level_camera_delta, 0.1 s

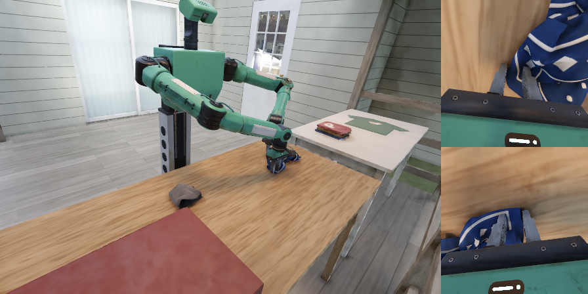R 323 578 956, 2 100 2, -80 3 -60, 27. L 332 579 1119, 1 100 -2, 66 -2 -75, 26. Base. Camera 1391, 3 44 90, 100 -7 0

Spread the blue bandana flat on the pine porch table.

R500503500499500501490 L501502500500500501490 B500500500
